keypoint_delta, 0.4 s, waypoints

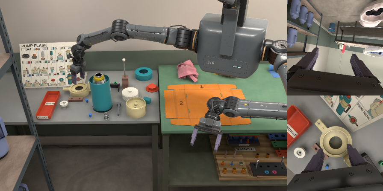R -447 1028 1688, -14 99 8, 51 0 86, 68. L 239 952 984, -37 39 -84, 92 0 -40, 94. Base. Camera 1876, -2 57 82, 100 3 0

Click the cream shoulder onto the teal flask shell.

R497536503502500504498500496 L500500500 B500500500
